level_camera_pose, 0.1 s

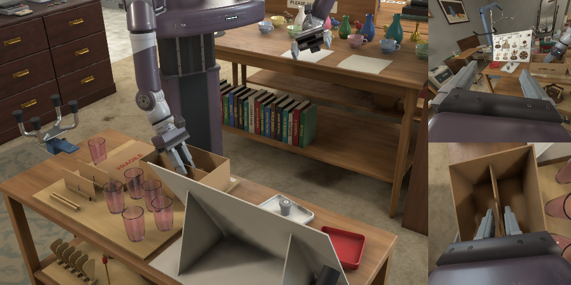R -117 726 1149, 40 87 -30, -61 0 -79, 24. L 277 493 1446, -21 7 -97, -90 37 22, 94. Base. Camera 796, -2 49 87, 100 5 0
R471682537540587470439500421024 L569623611479507403410537522094 B500500500

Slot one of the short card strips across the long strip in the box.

R471676537
